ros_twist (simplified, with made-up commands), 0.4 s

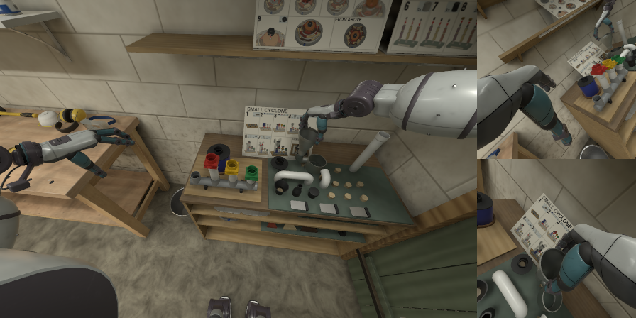R 717 -254 284, 0 0 -100, 90 43 0, 88, tips 21 4 154, 30 113 155, 6 112 154. L 445 482 335, 36 -20 -91, -79 45 -41, 119, tips 21 14 152, 30 -130 154, 6 -130 154. Base. Camera 121 8 755, 65 7 -75, 11 -99 0

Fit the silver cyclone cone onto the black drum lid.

right_twist: {linear: {x: -0.010, y: 0.234, z: 0.024}, angular: {x: -0.01, y: 0.00, z: 0.04}}
right_gripper: {position: 0.073}
right_thumb: {thumb_x: 0.000, thumb_y: 0.000, thumb_z: 0.000}
right_index: {index_x: 0.000, index_y: 0.000, index_z: 0.000}
right_middle: {middle_x: 0.000, middle_y: 0.000, middle_z: 0.000}
left_twist: {linear: {x: 0.000, y: 0.000, z: 0.000}, angular: {x: 0.00, y: 0.00, z: 0.00}}
left_gripper: {position: 0.119}
left_thumb: {thumb_x: 0.000, thumb_y: 0.000, thumb_z: 0.000}
left_index: {index_x: 0.000, index_y: 0.000, index_z: 0.000}
left_middle: {middle_x: 0.000, middle_y: 0.000, middle_z: 0.000}
cmd_vel: {linear: {x: 0.000, y: 0.000}, angular: {z: 0.000}}
